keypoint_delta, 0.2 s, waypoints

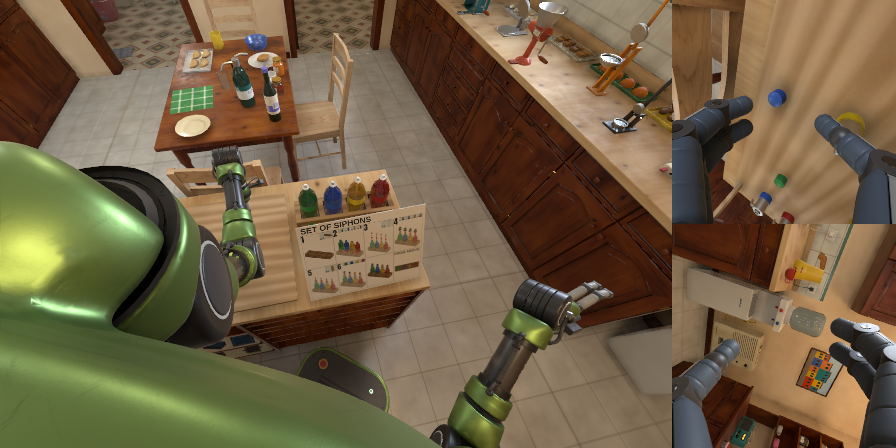R 606 634 165, 94 24 25, 12 -90 41, 80, tips 0 -49 146, 12 48 147, -12 48 147. L -359 795 610, -26 89 38, 38 45 -81, 54, tips 0 36 145, 12 -35 146, -12 -35 147. Base. Camera 934, 0 85 53, 100 0 0

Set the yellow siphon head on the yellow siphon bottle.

R500500500500504498501496502t500501500i500501500m500501500 L485507492506501492532509505t500500500i500500500m500500500 B500500500
